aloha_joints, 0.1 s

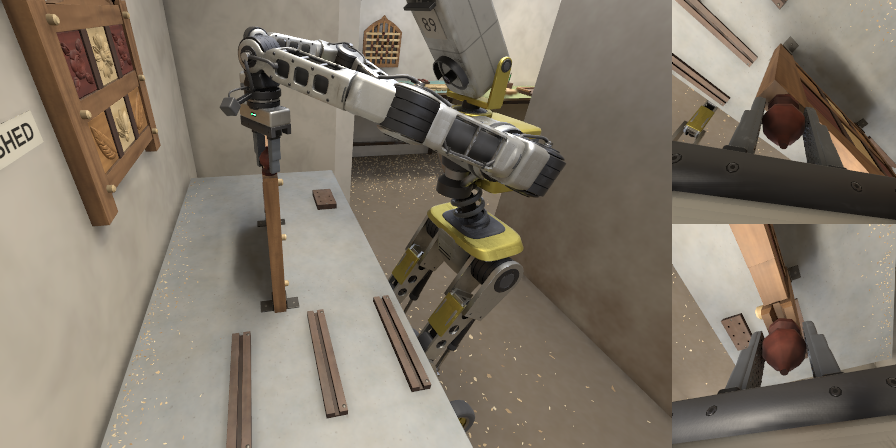R joints 135 56 -126 69 111 -101 110, 468 -442 411, 0 0 -100, 98 -22 0, 39. L joints 113 -4 -95 41 110 -103 -110, 529 -10 414, 1 0 -100, 40 -92 0, 38. Torso joints 386. Base. Camera 636 688 695, -30 -80 -53, -94 34 3
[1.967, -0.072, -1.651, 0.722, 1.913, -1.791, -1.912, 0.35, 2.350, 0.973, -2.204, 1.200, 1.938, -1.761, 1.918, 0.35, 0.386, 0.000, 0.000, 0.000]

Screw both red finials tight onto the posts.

[1.954, -0.066, -1.619, 0.734, 1.884, -1.800, -2.191, 0.26, 2.352, 0.967, -2.209, 1.194, 1.943, -1.760, 2.199, 0.26, 0.386, 0.000, 0.000, 0.000]
